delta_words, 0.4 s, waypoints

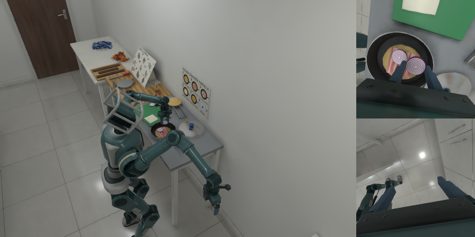R 186 1256 779, 0 100 0, 39 0 -92, 110. L -99 1355 1595, -1 100 1, 78 1 62, 49. Base. Camera 1439, 0 64 77, 100 -1 0

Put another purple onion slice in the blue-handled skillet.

R right 0 L right 18 down 35 near 40 ccw 3 close 4
